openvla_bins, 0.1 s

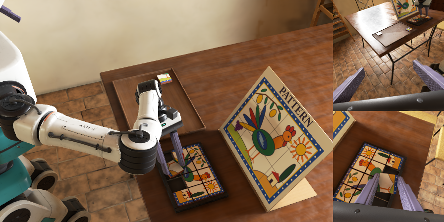R 23 175 1203, 29 91 31, -84 40 -38, 49. L -600 -313 1447, 82 48 30, -18 72 -66, 128. Camera 1066, 0 -69 -72

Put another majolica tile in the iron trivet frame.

130 136 129 128 136 136 80 128 128 128 128 128 128 255
